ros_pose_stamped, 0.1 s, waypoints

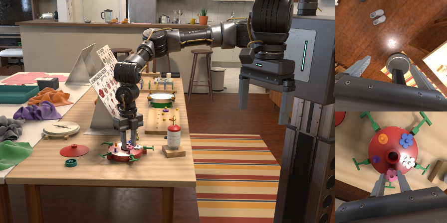R 593 -310 68, 0 1 -100, -99 -17 0, 32. L 544 295 369, 0 0 -100, 0 -100 0, 110. Base. Camera 1104 793 597, -50 -81 -31, -85 52 2
right_pose: {position: {x: 0.5927, y: -0.3101, z: 0.0676}, orientation: {x: -0.764, y: 0.645, z: 0.002, w: 0.003}}
right_gripper: {position: 0.0324}
left_pose: {position: {x: 0.5437, y: 0.2950, z: 0.3695}, orientation: {x: 1.000, y: 0.000, z: 0.000, w: 0.000}}
left_gripper: {position: 0.1100}
base: {forward: 0.0000, left: 0.0000, turn_left: 0.000}

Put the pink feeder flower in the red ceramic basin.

right_pose: {position: {x: 0.5934, y: -0.3101, z: 0.0589}, orientation: {x: -0.765, y: 0.644, z: 0.004, w: 0.004}}
right_gripper: {position: 0.0000}
left_pose: {position: {x: 0.5439, y: 0.2955, z: 0.3694}, orientation: {x: 1.000, y: 0.000, z: 0.000, w: 0.000}}
base: {forward: 0.0000, left: 0.0000, turn_left: 0.001}
